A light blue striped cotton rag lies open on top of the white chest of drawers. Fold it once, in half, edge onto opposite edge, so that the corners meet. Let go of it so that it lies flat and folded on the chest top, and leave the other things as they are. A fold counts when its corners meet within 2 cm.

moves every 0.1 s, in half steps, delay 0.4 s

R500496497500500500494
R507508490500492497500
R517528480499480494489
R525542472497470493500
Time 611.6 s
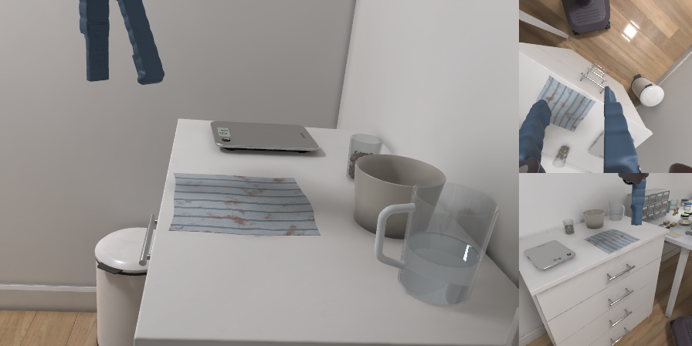C521 R441550462500600499423500564116e420428427

R531544468499468492494
R530544465499468492500
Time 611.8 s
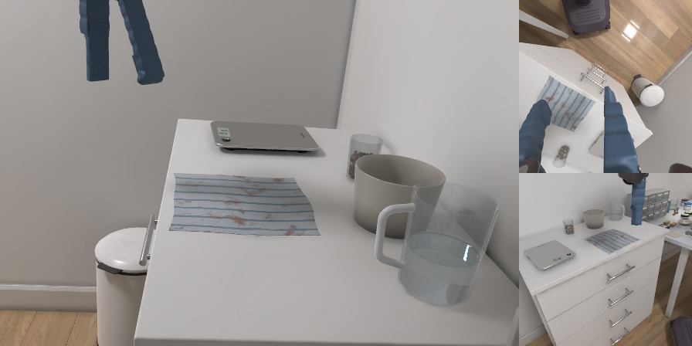C521 R441551461500600499422501562110e420428427

R532542466499468492495
R529540467499470492500
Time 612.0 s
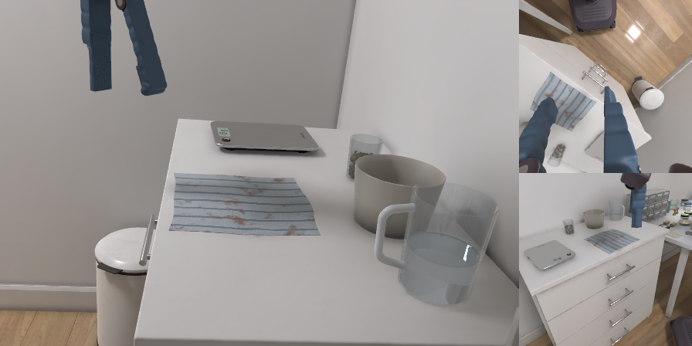C521 R444556458503600498415503553105e422431427

R530544465500468490497
R529546467498468489500
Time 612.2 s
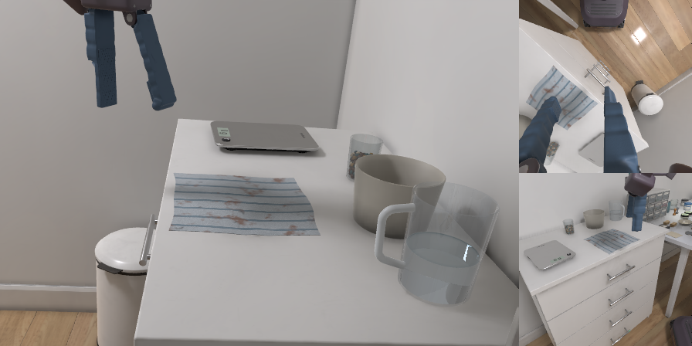C521 R448561455506600499409506542099e424434426

R528544471497470490500
R524546473499468492500
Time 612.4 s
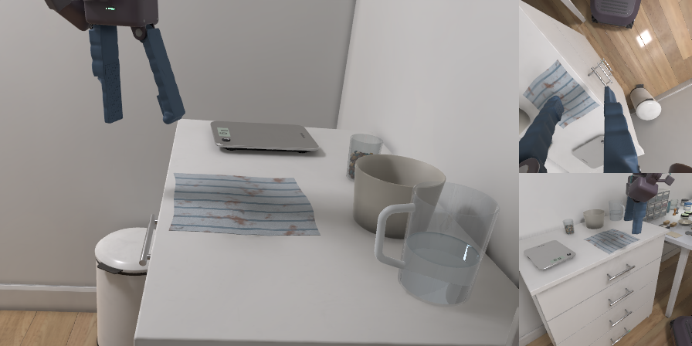C521 R451566451508600499405508531093e426437425

R522548479500468490500
R517550480499472492500
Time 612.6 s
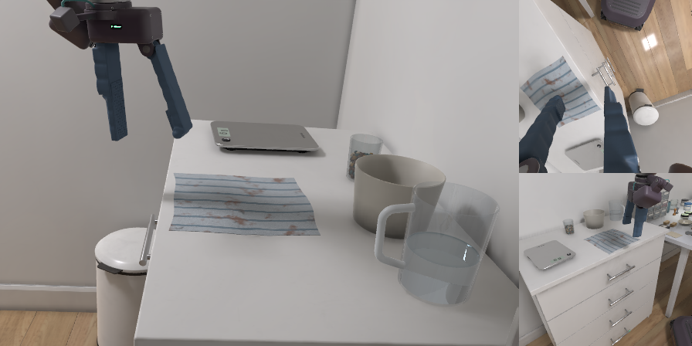C521 R454571448512599500403512519090e427441425

R511546488499474492500
R506532492499482494500
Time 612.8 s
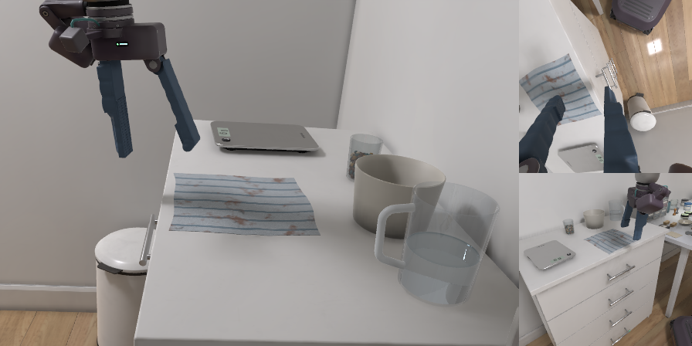C521 R457577445515599500401514507090e429445424

R501510498
hold
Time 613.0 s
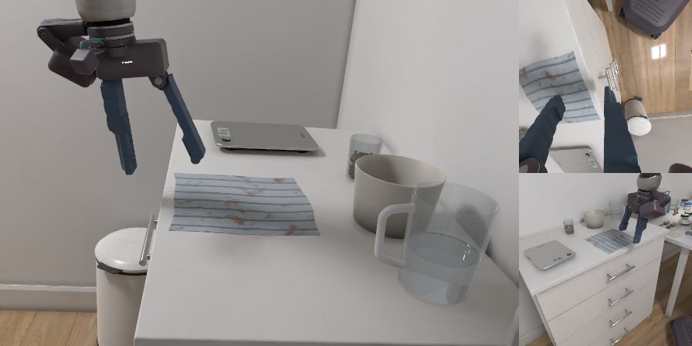C521 R459583443517598501402517496090e430450425

R500494497501500498500
hold
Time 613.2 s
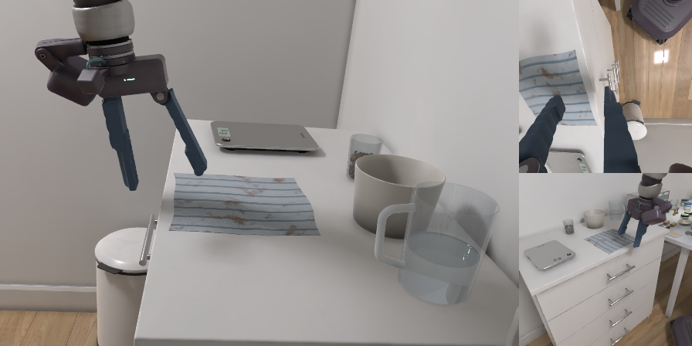C521 R460587442519598502403519488090e430454426

hold
R498516503
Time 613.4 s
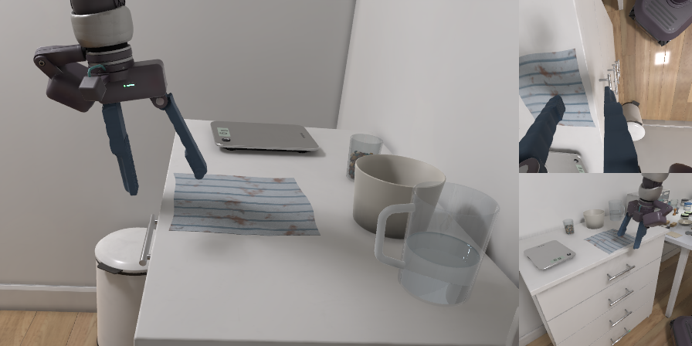C521 R460587442519598502403520487090e430454426

R493542510
R493550510
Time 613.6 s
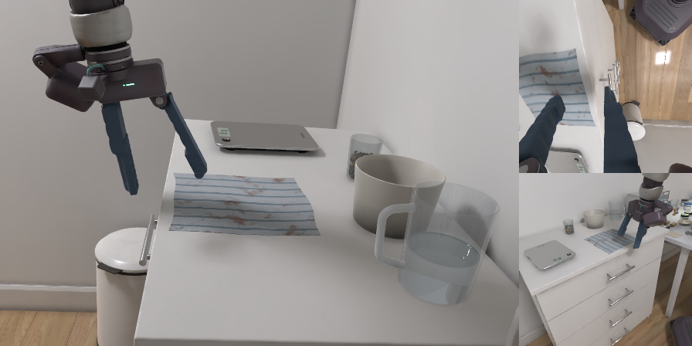C521 R460587442520598503403520487090e430454426

R495540504
R497526498
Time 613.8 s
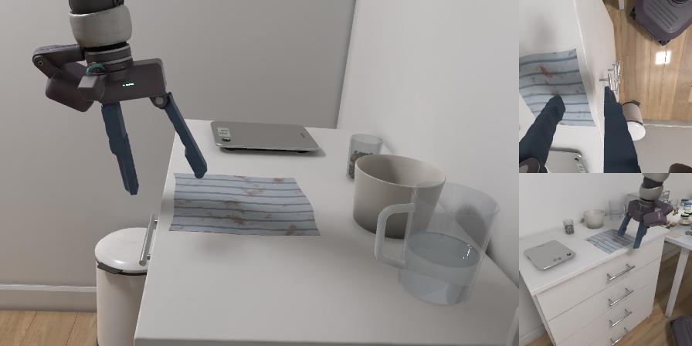C521 R460589443520598503403520487090e430455426

R497516498
R498510499
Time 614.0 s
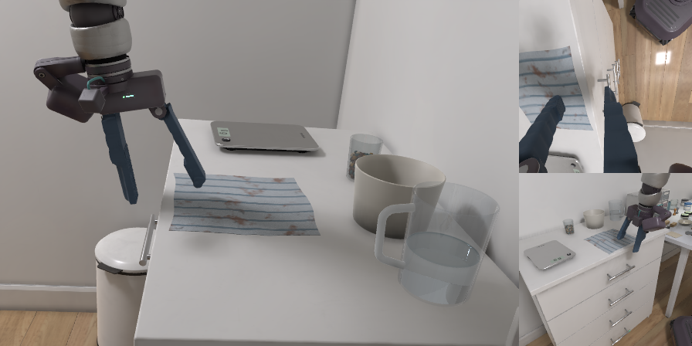C521 R459595444520598502403520487090e430461429

hold
R498506496499500504500
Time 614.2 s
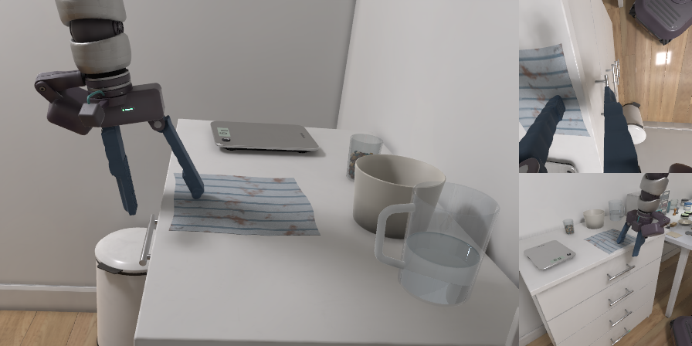C521 R459598444520598502403520487091e430464429

hold
hold
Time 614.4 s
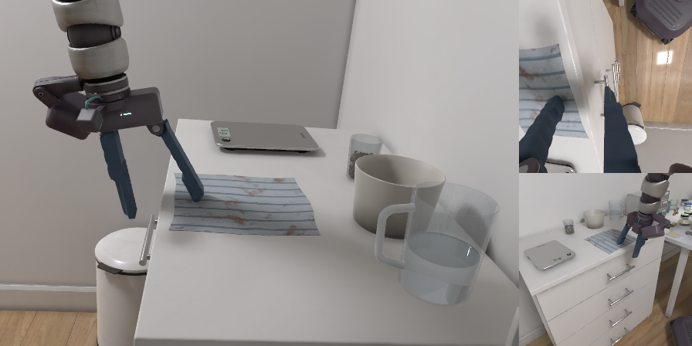C521 R459599444522598503403522488092e428465430

R491504499
R483502500500502507500
